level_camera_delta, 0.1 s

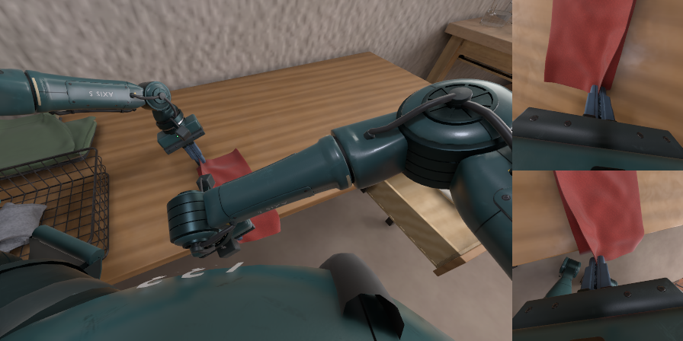R -45 462 214, 19 93 31, 87 -30 39, 2. L -163 466 451, 35 94 -6, -87 30 -40, 2. Base. Head 20 49. Camera 1292, 0 75 66, 100 0 0

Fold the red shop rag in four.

R500504500500499500498 L500503500500499499498 B500500500 E499500
